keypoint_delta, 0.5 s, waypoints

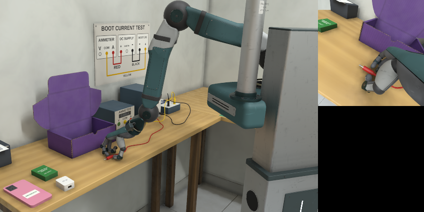R -167 546 1110, -19 94 -28, -83 1 57, 12, tips 17 27 106, 18 66 107, 7 43 74. Base. Camera 544, 1 28 96, 100 -3 0

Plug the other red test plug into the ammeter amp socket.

R501502501493499503505499495t500505500i500495500m500501499 B500500500
